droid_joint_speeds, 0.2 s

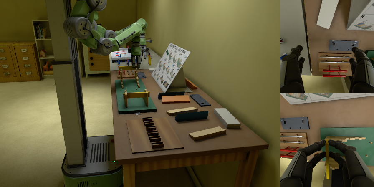R joints -43 -36 77 69 140 129 -92, 336 72 912, 2 16 -99, 0 -99 -16, 2, tips 19 -9 145, 18 9 145, -18 9 146, -18 -9 146. L joints 25 -25 76 61 58 -146 124, 422 360 927, 0 0 -100, 1 -100 0, 126, tips 18 74 147, 18 -74 147, -18 -74 147, -18 74 147. Torso joints 746. Base. Camera 159 -1299 1259, 14 92 -37, 99 -15 0

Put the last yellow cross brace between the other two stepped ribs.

[0.01, 0.00, 0.01, -0.01, 0.00, 0.01, -0.02, 1.00, 0.000, 0.000, 0.000, 0.000, 0.000, 0.000, 0.000, 0.000, 0.000, 0.000, 0.000, 0.000, 0.00, 0.00, 0.00, 0.00, 0.00, 0.00, 0.00, 0.00, 0.000, 0.000, 0.000, 0.000, 0.000, 0.000, 0.000, 0.000, 0.000, 0.000, 0.000, 0.000, 0.000, 0.000, 0.000, 0.00]
